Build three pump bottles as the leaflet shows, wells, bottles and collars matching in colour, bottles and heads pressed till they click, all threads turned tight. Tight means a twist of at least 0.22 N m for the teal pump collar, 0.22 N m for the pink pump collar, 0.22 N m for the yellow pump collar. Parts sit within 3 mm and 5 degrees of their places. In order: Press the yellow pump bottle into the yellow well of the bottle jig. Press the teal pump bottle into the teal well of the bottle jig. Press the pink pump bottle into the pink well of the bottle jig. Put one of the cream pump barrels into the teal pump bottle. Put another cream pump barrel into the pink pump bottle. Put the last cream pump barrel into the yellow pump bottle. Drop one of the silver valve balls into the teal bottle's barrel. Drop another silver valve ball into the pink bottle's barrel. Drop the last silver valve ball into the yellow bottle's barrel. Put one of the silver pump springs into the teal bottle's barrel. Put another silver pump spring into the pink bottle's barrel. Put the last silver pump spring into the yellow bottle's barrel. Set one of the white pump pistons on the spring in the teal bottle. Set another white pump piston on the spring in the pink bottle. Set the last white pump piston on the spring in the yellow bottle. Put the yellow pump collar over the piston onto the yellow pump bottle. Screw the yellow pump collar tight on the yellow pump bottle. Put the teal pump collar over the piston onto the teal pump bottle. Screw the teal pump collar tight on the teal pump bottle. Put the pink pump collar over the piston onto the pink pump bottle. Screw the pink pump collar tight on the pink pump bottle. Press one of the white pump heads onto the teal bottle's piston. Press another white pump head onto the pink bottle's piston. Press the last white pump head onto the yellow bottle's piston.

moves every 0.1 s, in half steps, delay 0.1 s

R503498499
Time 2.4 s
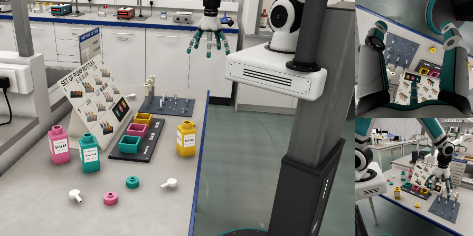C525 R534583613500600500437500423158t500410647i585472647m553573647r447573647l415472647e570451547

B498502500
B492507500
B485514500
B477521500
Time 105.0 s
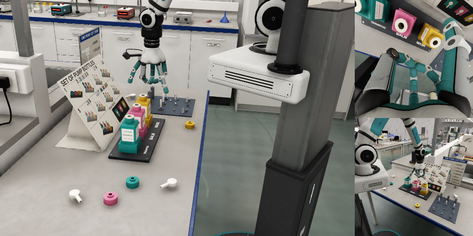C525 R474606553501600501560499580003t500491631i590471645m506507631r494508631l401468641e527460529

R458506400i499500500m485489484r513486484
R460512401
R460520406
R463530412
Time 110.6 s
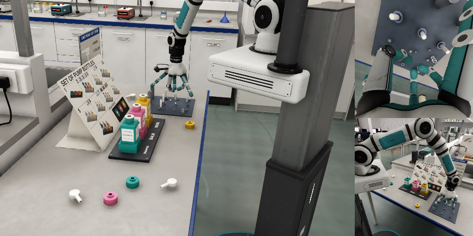C525 R499640631500600499552501585019t500483633i613463629m510514632r490514632l387464629e532498578

R503506499
hold
R501498498
hold
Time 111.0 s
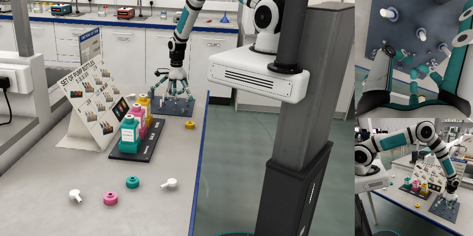C525 R499645633499600500552501586019t500483633i613463629m510514632r490514632l387464629e532502580

hold
R499498497
hold
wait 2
R505516498
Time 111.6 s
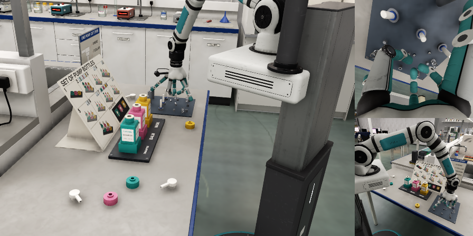C525 R499645632499600500552500586019t500483633i613463629m510514632r490514632l387464629e531502579

R507532499501500498500
R504536500
R503536499
R503534499
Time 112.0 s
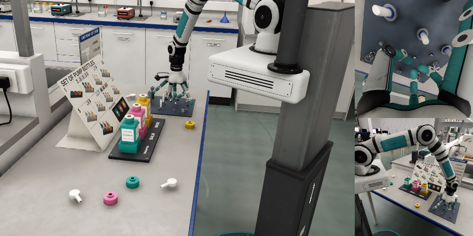C525 R499650632500600500552500586019t500483633i613463629m510514632r490514632l387464629e531506581

R503530499
R501524498
R501518498
R501510498
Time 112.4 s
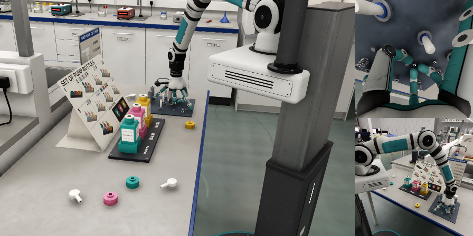C525 R500658633500600500552500586019t500483633i613463629m510514632r490514632l387464629e530512582

Rt500501501m500499501r501499501
Rt500504501m498497501r502497501
hold
Rt500504501m498497501r503497501
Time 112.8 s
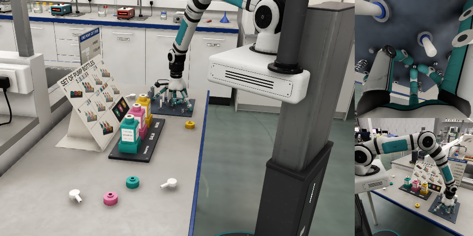C525 R500659633500600500552500586017t500484632i613463629m510514632r490513632l387464629e530513582

Rt500504501m498497501r503497501
Rt500504501m498497501r503497501
Rt500500501m500500501r500501500
Rt500501498i498501502m499499498r501499498l501500501
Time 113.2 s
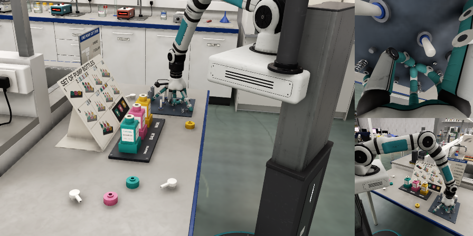C525 R499659633500600500552500586007t500490633i613463629m507510633r493509633l387464629e530513582

Rt500502497i494502505m499498497r502498497l506502505
Rt500502498m499498498r502498498
Rt500502499i494502505m499498499r502498499l506502505
Ri494502505l506502505
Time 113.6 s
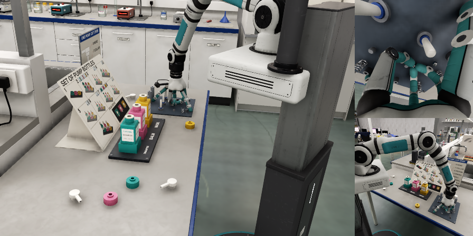C525 R499659633500600500552500586006t500490631i610464632m507510631r493509631l390464632e530513582

hold
Rt500504498i494502505m497497498r503497498l506502505
R504504497t500510492m494492493r506492493
Rt500516486m490487488r510487488l506502505
R504496497t500517483m489486485r511486485
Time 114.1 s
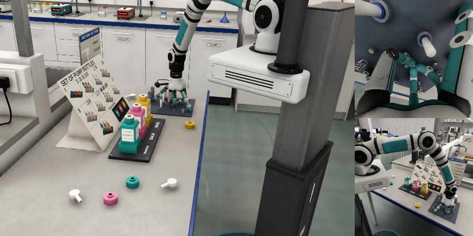C525 R499659633500600500552500586004t500491631i609465633m507509631r493508631l392465633e530513582

R504488497t500517485
R504482497i494502505m489486486l506502505
R503474499i494502504r512487486l506502504
R504454500i494502504l505502504
